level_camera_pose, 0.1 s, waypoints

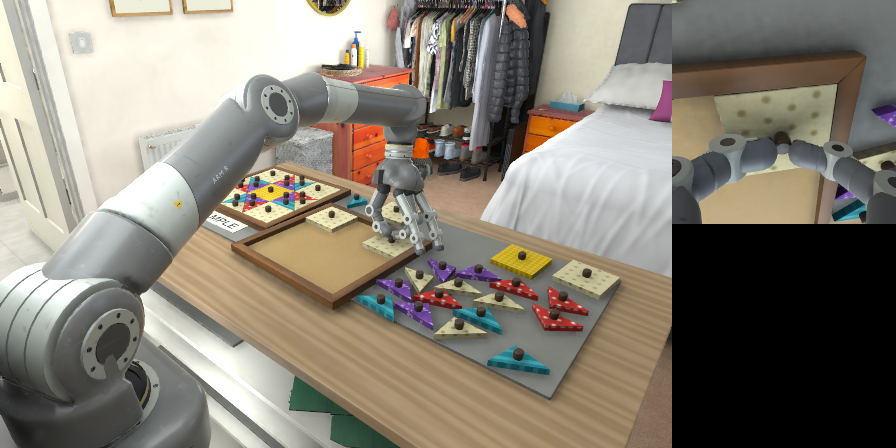R 124 492 935, -5 97 -25, 64 -16 -75, 8, tips 0 -18 158, 30 105 171, 0 14 161, -30 106 171. Base. Camera 533, 0 44 90, 100 1 0
R531623484495597475564484425008t500500500i500500500m500500500r500500500 B500500500

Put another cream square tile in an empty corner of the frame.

R532620484495597475564484425016t500496500i500503498m500505500r500502499
